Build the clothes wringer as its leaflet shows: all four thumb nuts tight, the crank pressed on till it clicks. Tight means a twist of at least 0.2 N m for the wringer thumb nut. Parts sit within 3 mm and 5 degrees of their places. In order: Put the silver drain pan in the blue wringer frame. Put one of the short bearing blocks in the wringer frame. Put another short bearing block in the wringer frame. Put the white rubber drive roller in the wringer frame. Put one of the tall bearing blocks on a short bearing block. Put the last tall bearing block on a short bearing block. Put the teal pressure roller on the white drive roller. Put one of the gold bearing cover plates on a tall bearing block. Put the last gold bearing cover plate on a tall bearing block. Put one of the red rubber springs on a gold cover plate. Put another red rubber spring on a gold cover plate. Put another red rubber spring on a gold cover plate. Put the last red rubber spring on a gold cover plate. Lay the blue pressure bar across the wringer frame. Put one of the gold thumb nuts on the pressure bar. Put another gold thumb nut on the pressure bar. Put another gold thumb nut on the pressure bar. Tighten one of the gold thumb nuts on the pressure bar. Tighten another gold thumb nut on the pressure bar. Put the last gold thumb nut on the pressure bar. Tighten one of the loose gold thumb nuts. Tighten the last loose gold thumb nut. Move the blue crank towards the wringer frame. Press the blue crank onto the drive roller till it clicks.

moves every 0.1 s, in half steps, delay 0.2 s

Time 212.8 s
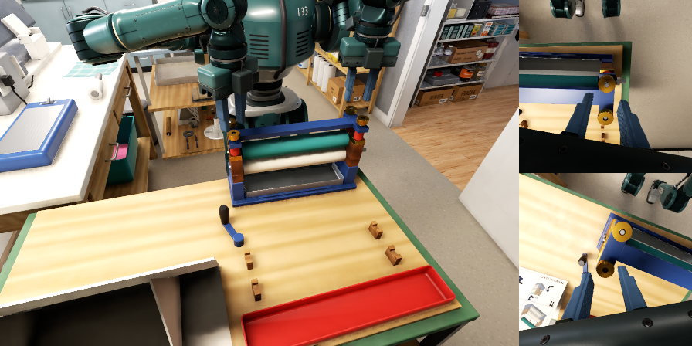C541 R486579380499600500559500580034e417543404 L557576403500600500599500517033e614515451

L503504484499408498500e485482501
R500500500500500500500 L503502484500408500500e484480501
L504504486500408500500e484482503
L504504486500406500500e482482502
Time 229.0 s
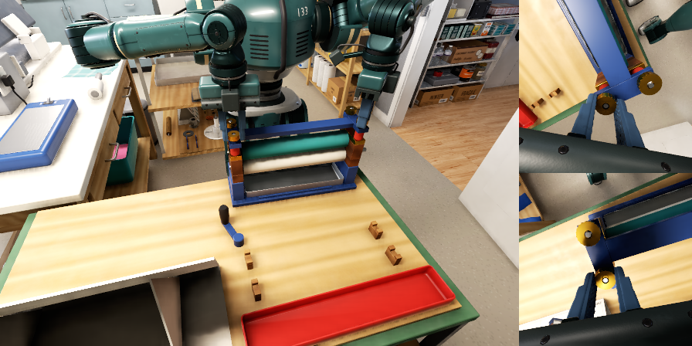C541 R486586380500600500599500488025e415544405 L559585393500600500567500574024e610517446

R500500500500620500500e501488502 L499500503500616500500
R500500500500620500500 L499500503502616499500
R500500500502620499500 L499500503502616499500e506520494
R502500499502618499500 L499500504502614499500
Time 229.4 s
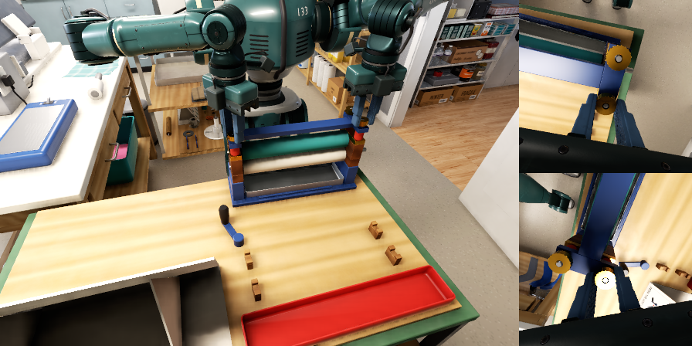C541 R486586380500600500554500416025e415542405 L559585393500600499600500498024e613522444

R502500499500618500500e501486502 L499500504502614499500e507518496
R502500499500620500500 L501500504502616499500
R502500499500620500500 L501500502500616500500e505518496
R502500499500618500500 L501500502500616500500
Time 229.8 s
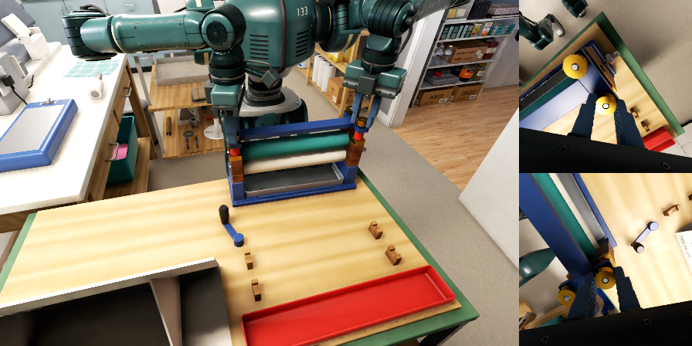C541 R486586380500600500469500405025e414540406 L559585393500600499565500424024e614526443

R502500499502618499500e499484504 L501500502500616500500
R502500499502620499500 L500500500499616498500
R502500499500620500500 L502500499499616498500e503512497
R502500499500618500500 L500500500500614500500
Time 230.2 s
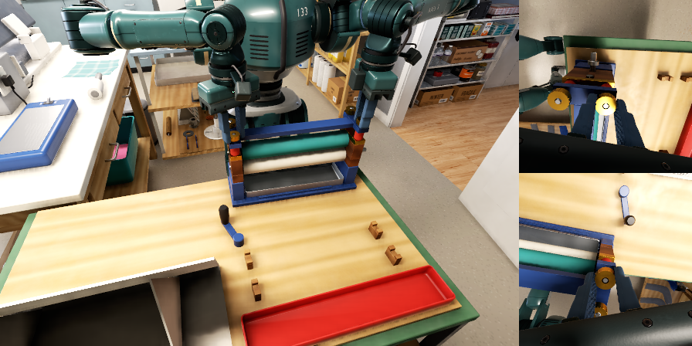C541 R486586380500600500407500463025e414537406 L559585393500600500485500401024e615530442

R502500499500618500500 L499498498500614500500
R502500499502618499500 L499498498500616500500e501512496
R502500499502618499500 L499498496500616500500
R502500499502620499500 L499498496500616500500
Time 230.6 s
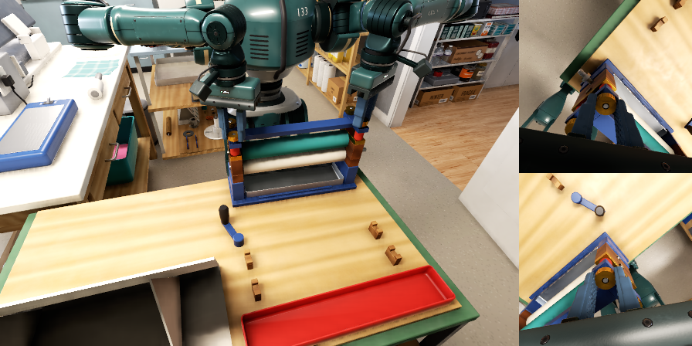C541 R486586380500600499412501547025e414536407 L559585393500600500416500446024e616534442

R502500499500620500500e503484503 L496498495498616501500e499512496
R502500499502620499500 L496498495498616501500
R502500499502610499500 L494498496498608501500
R502500499502568499500 L494498496498568501500e499506496
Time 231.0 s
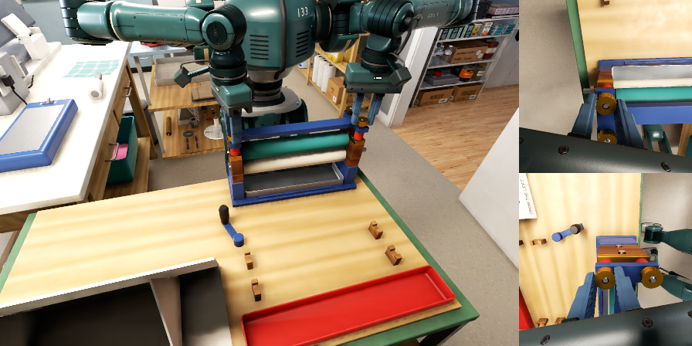C541 R486586380500600499481501598025e415533408 L559585394500600500404500528024e616537441

R502500499502526499500 L492498496498526501500
hold
hold
R502500499500472500514 L492498496499474503514
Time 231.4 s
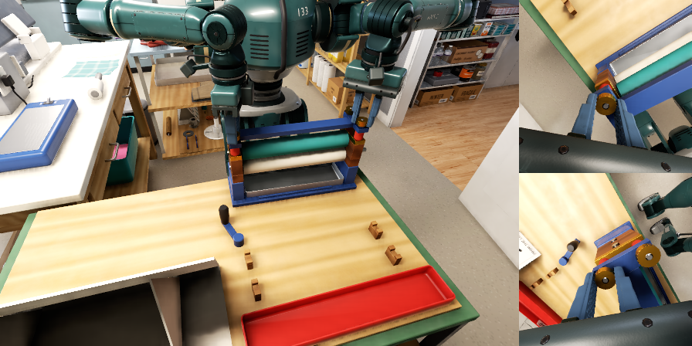C541 R486586380500600499513501599025e415532408 L559585393501600500417501555024e616538441

R502500499500442500509 L492498496499444503509
R500502500500412500500 L497500497498416501500e496486501
R498500501500392500500 L500502500500396500500
R499500503500382500500e497508499 L501500502500386500500e500482506
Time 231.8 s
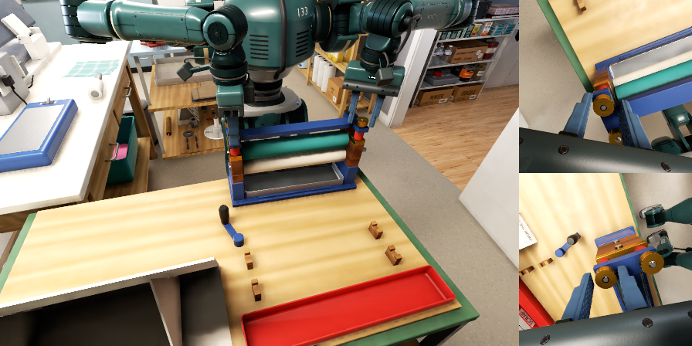C541 R486586380500600499475501597034e415533407 L559585393500600500402500522033e616536441

R500500500500380500500 L501500502500384500500
R500500500499380498500 L500500500500384500500
R500500500499380498500 L500500500500384500500e498484505
R500500500500382500500e499506498 L500500500500386500500
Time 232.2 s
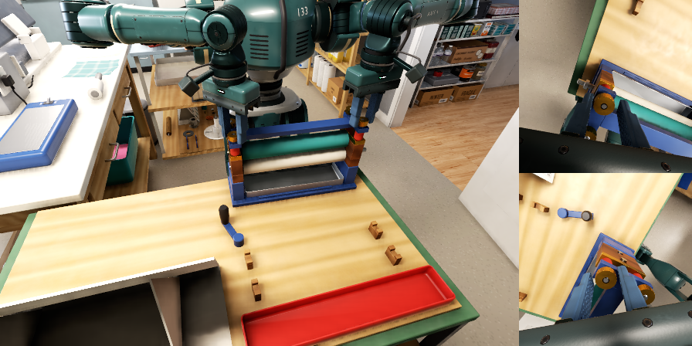C541 R486586380500600500409501542034e414536407 L559585393500600500419500442033e616534441

R500500500498382501500 L500500500500384500500
R500500500498382501500 L502500499500384500500
R500500500500380500500 L502500499500384500500e496482506
R500500500500380500500 L500500500500386500500
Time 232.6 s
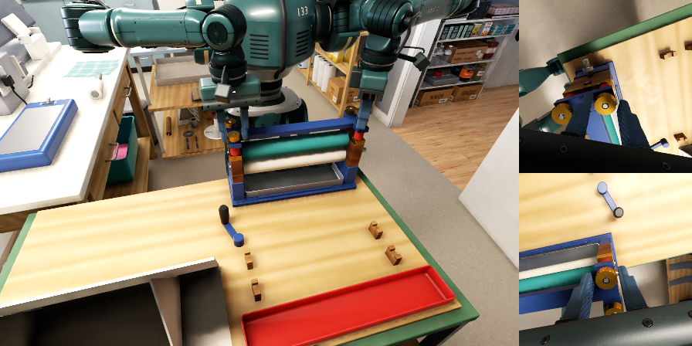C541 R486586380500600499409500458034e414538406 L559585393500600500491500400033e615530442

R500500500500380500500e499506498 L501500502500384500500e494478506
R500500500500380500500 L502500499500382500500
R500500500500380500500 L502498499500382500500
R500500500499382498500 L500500500500384500500e494478506
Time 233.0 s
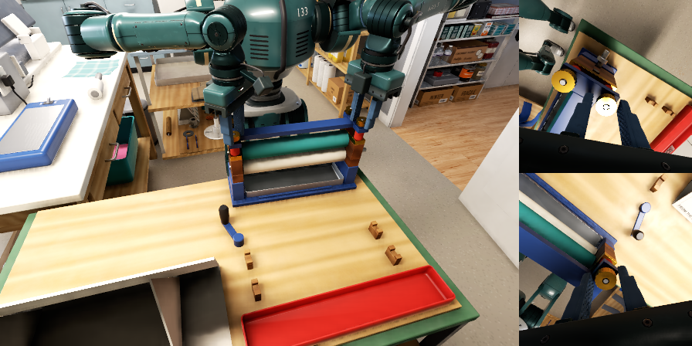C541 R486586380500600500475500403034e415540405 L559585393500600500569500427033e614526443

R500500500499382498500 L500500500500386500500
R498500501500382500500 L501500502500386500500e492476507
R500500500500380500500 L503500501500384500500
R500500500500380500500e500500500 L502500499498384501500
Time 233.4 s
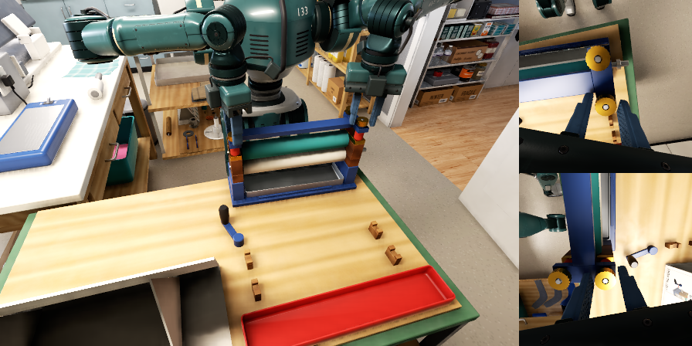C541 R486586380500600500558500419034e415543405 L559585393500600500600500504033e612521445

R500500500498380501500 L500500500500384500500e488474508
R500500500498380501500 L500500500500384500500
R500502500500380500500 L502500499500384500500
R500500500500380500500 L502500499500384500500e484472508
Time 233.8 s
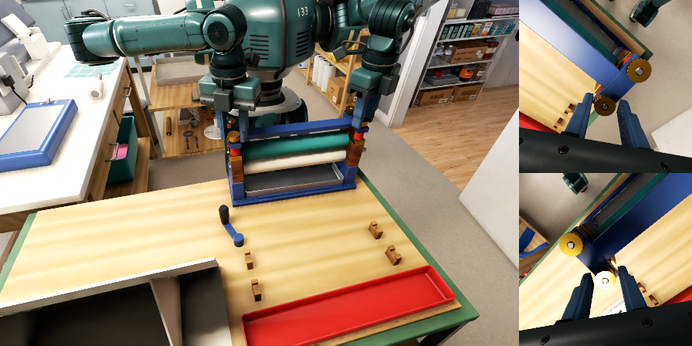C541 R486586380500600499600500493034e415543405 L559585393500600500563500578033e610516446

R500500500500380500500 L502500499500384500500
R500500500500382500500 L501500502499384498500
R499500498500390500500 L501500502499392498500e478472510
R499500498500430500500 L500498500500432500500
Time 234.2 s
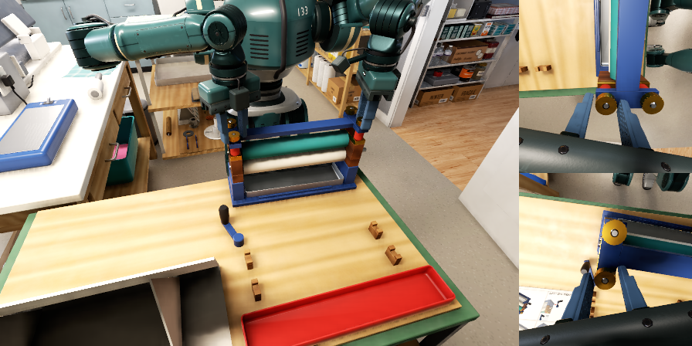C541 R486586380500600500569500573034e415546404 L559585393500600500482500598033e607511448

R500500500500474500500
L502500499500496500500
hold
hold
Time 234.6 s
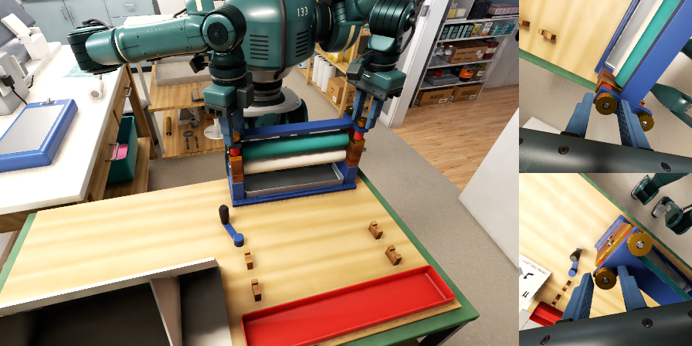C541 R486586380500600500543500590034e415547404 L559585393500600500454500589033e605508448

R498500501500526500478 L498500501500528500478
R500500500500556500500e497488503 L498500501500556500500
R500500500501586502500 L500502500500584500500
R500500500501608502500 L500500500500606500500e517524494
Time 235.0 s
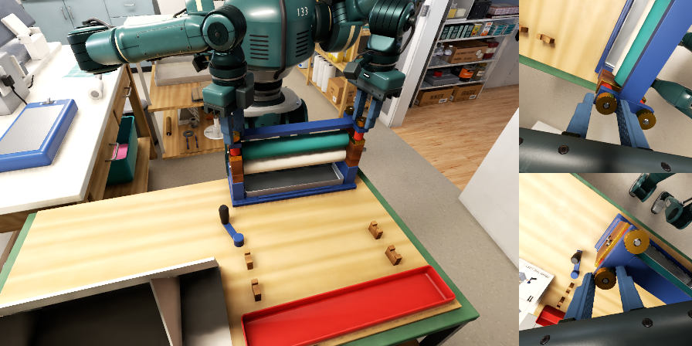C541 R486586380500600500560500580025e415546404 L559585393500600500472500596025e606510448

R500500500500618500500 L500500500501614502500
R500500500500620500500 L498500501501616502500e516526492
R500500500500620500500 L498500501500618500500
R500500500500620500500 L499500503500616500500
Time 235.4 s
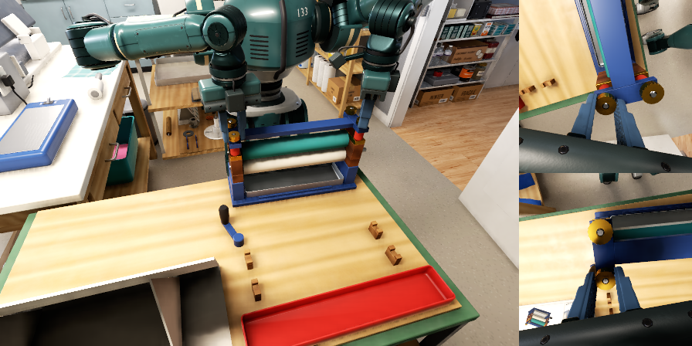C541 R486586380500600500599500510025e415544404 L559585393500600500549500587025e610515446

R500500500500620500500e499488503 L499500503500616500500e513524494
R500500500500618500500 L499500503502616499500
R500500500500620500500 L499500503502616499500e509520495
R500500500500620500500 L499500503502616499500
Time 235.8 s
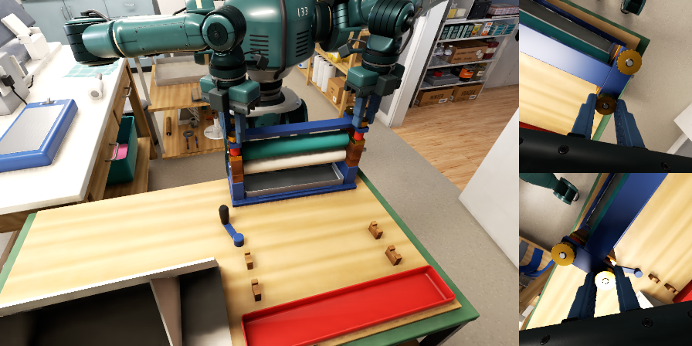C541 R486586380500600500571500430025e415542405 L559585393500600499598500519025e612521445

R500500500500620500500 L499500503502616499500e507518496
R500500500500618500500 L499500503502616499500
R500500500502618499500e503488501 L501500502502616499500
R500500500502620499500 L501500502500616500500
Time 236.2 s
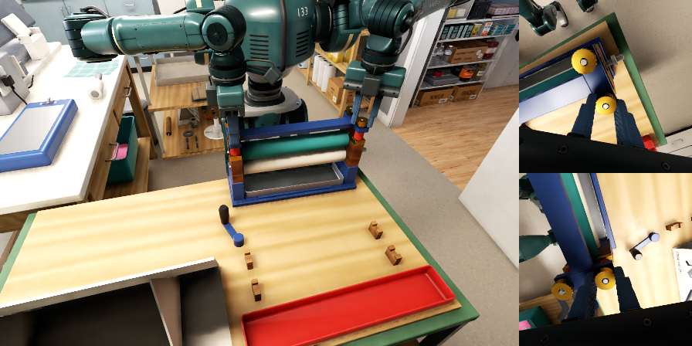C541 R486586380500600499492499400025e414541405 L559585393500600499579500439025e614525444

R500500500502620499500 L501500502500616500500e505516496
R500500500502618499500 L501500502500616500500
R500500500502620499500e501486504 L500500500499616498500
R502500499502620499500 L500500500499616498500e503514497
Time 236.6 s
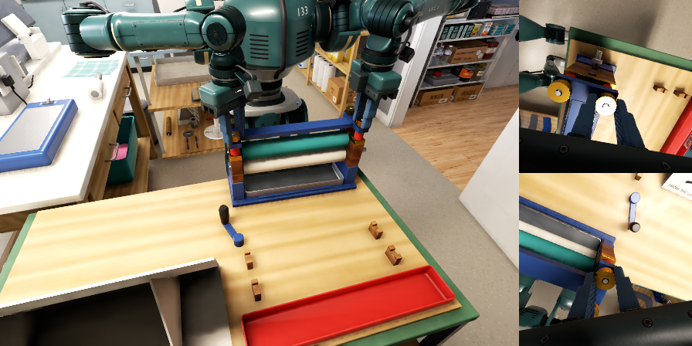C541 R486587380500600499418500443025e414539406 L559585393500600500506500400025e615530443

R502500499502620499500 L499500498500618500500
R502500499502618499500 L499500498500616500500e503514497
R503500501502618499500 L499500498500616500500
R503500501500618500500 L499500496500616500500e501512496
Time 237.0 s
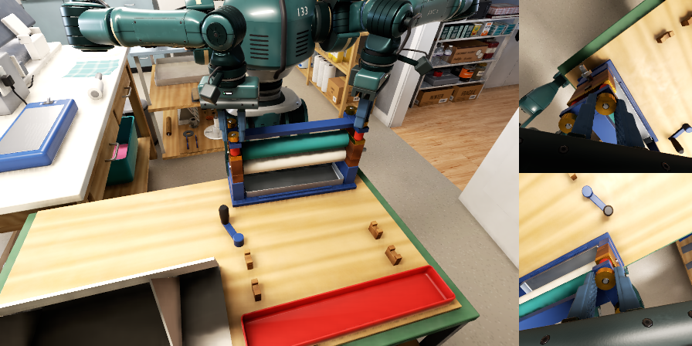C541 R486587380500600499404500527025e414536407 L559586393500600500428500430025e616533442

R503500501502620499500 L497500497500618500500
R503500501502620499500 L496500495498616501500
R503500501502620499500e503484503 L496500495498616501500e499512496
R503500501502610499500 L494500496498608501500
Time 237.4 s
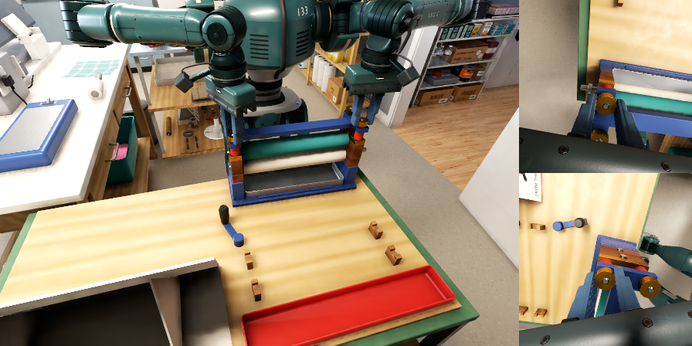C541 R486587380500600499459501591025e414534407 L559586393500600500400500508025e616537441

R503500501502570499500 L494500496498570501500
L492500496498528501500
R503500501502504499500
hold
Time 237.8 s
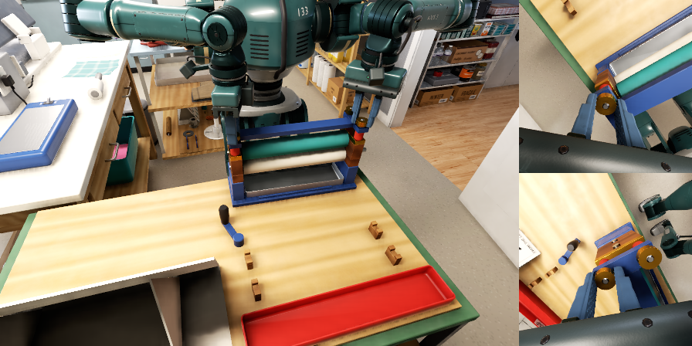C541 R486587380500600499511501599025e415532408 L559586393501600500418500557025e617538441

hold
R502500499501476497515 L492500496499474503515
R502500499501450497509 L492500496499446503508e496490499
R500500500500424500500 L494500496498420501500
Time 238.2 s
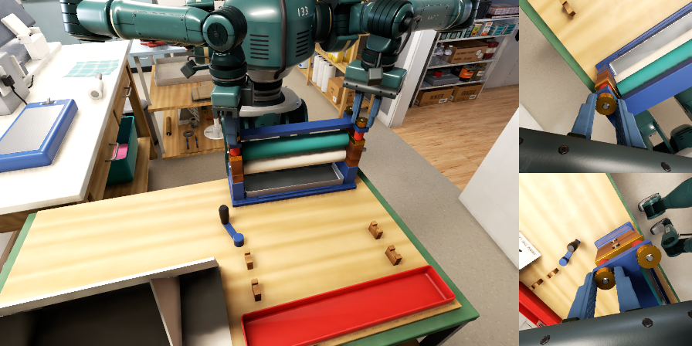C541 R486587380500600499506501600027e415532408 L559586393500600500414500551025e617538440

R500500500498406501500 L500500500500402500500
R501500502500398500500 L501500502500392500500e499486504
R500500500500398500500 L500500500500392500500
R498500501500398500500e499504498 L500500500500392500500e498484505
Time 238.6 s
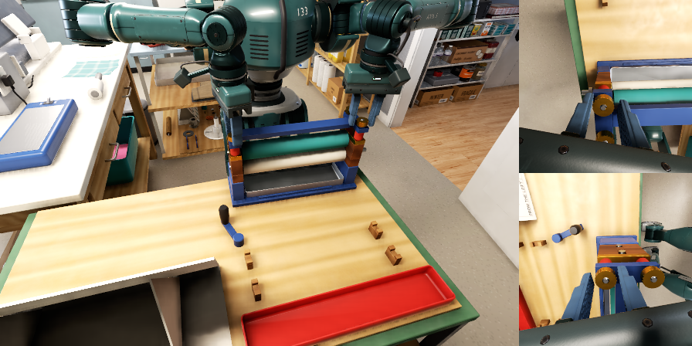C541 R486587380500600499445501583034e415535407 L559586393500600500401500486033e616536441

R498500501500396500500 L500500500500390500500
R500500500498398501500 L503500501500392500500
R499500498498398501500 L500502500500390500500e498482505
R500500500500398500500 L500500500500390500500
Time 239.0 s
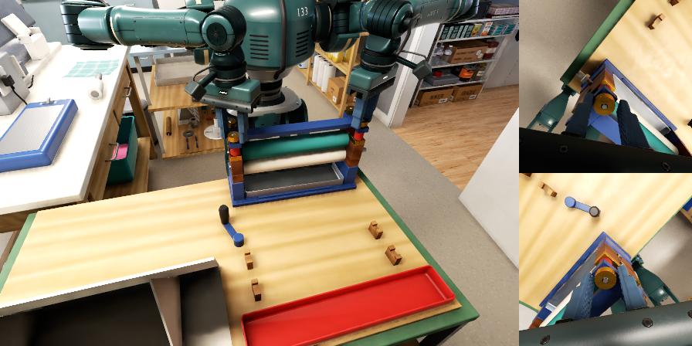C541 R486587380500600499403500523034e414537407 L559586393500600500441500420033e616533442

R500500500500398500500 L500500500500392500500
R500500500500396500500e499506498 L502500499500390500500e498484505
R500500500500398500500 L502500499500390500500
R500500500500398500500 L500500500500392500500e496480506
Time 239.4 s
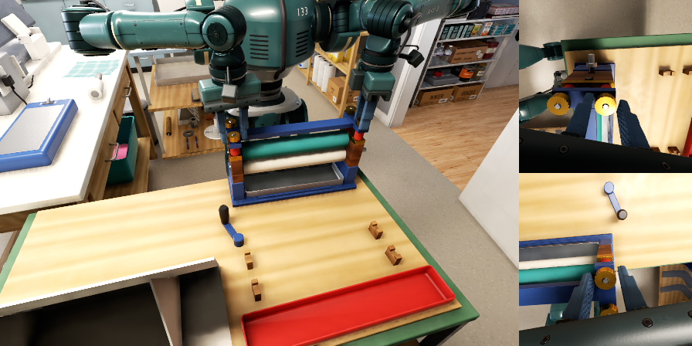C541 R486587380500600500413500450034e414539406 L559586393500600500517500401033e615529443

R500500500500398500500 L501500502500392500500
R500500500500398500500 L501500502500392500500
R500500500500398500500e500504500 L500500500500390500500e493480504
R500500500500396500500 L502502499500390500500
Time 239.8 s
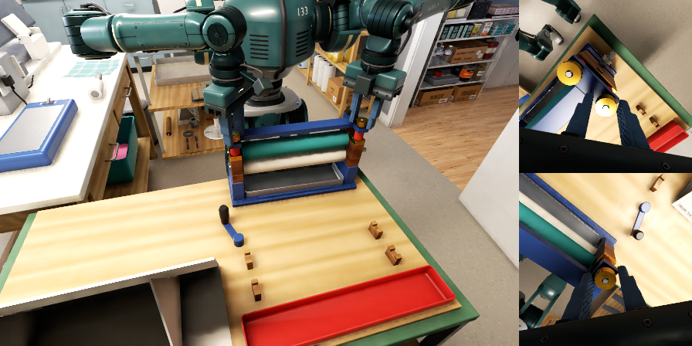C541 R486587380500600500471500404034e415541405 L559586393500600500583500444033e614526444

R500500500500404500500 L502500499500398500500e492478507
R500500500500440500500 L500500500500436500500
R500500500500478500500 L500498500500476500500
hold
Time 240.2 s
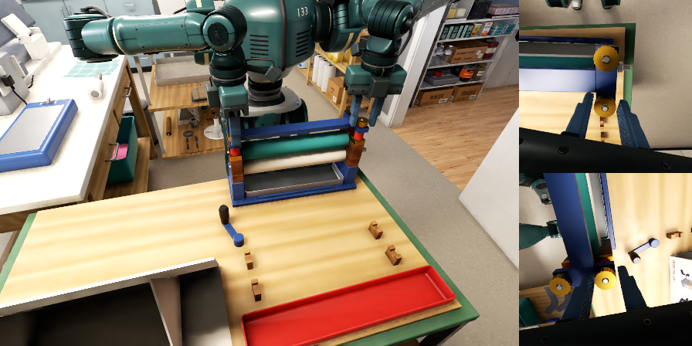C541 R486587380500600500534500406034e415542405 L559586393500600500600500508033e612521445

hold
R500500500500522500479 L500500500500526500479
R498500501500546500500 L500500500500554500500
R500500500500570500500 L499500498500580500500
